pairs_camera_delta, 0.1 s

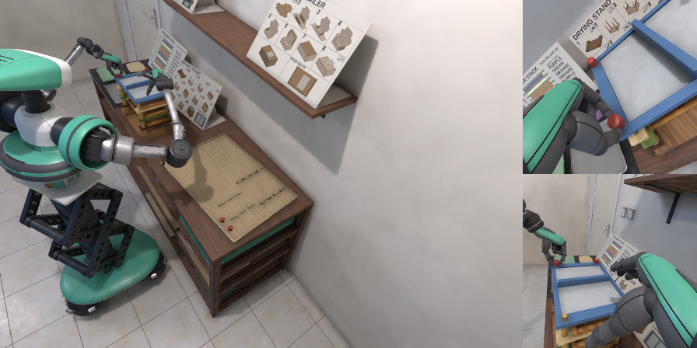R -547 -447 1436, -63 22 75, 6 -94 33, 96, tips 15 -12 123, 21 106 124, 4 106 125, -13 107 122, -28 104 102. L -820 -567 1662, -10 67 74, -80 39 -46, 5, tips 16 -33 124, 16 -62 125, 7 -45 63, -10 -43 56, -22 -42 51. Base. Camera 1191, 12 -68 -72

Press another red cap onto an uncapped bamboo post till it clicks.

R: position x=+0 y=+0 z=-1 thumb thumb_x=+0 thumb_y=+0 thumb_z=+0 index index_x=+0 index_y=+0 index_z=+0 middle middle_x=+0 middle_y=+0 middle_z=+0 ring ring_x=+0 ring_y=+0 ring_z=+0 little little_x=+0 little_y=+0 little_z=+0 | L: position x=+0 y=-2 z=-3 rotation rx=+0.1 ry=+0.0 rz=+0.0 grip=-5 thumb thumb_x=+1 thumb_y=-11 thumb_z=-3 index index_x=+2 index_y=+11 index_z=-3 middle middle_x=+0 middle_y=+0 middle_z=+1 ring ring_x=+0 ring_y=+0 ring_z=+0 little little_x=+1 little_y=+1 little_z=+0
